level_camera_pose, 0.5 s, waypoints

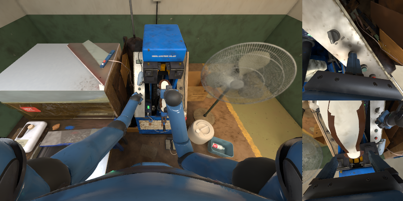R 101 534 462, 0 65 76, -100 1 0, 94. L -116 824 650, 5 69 72, -67 -51 54, 0. Head 0 54. Camera 1646, 0 81 59, 100 0 0
R525634365500565576400501500094 L471706412505569572433449554000 E500500

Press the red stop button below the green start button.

R526639371501568573400501500094 L471699406505569572433449554000 E501500
